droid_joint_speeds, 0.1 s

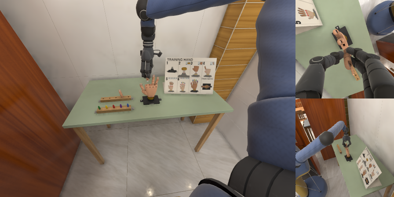R joints 133 34 -126 101 -75 34 11, 761 -242 227, -4 2 -100, -75 66 4, 4, tips 0 -12 175, 15 13 177, -15 16 178. Torso joints 496. Base. Head -18 39. Camera 136 -32 562, 73 -24 -64, -32 -95 0

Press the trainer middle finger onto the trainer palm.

[-0.07, 0.06, -0.03, 0.07, 0.07, -0.11, 0.04, 1.00, 0.000, -0.047, 0.038, 0.000, 0.042, 0.027, 0.000, 0.029, 0.018, -0.001, 0.000, 0.000, 0.00, 0.00, 0.00]
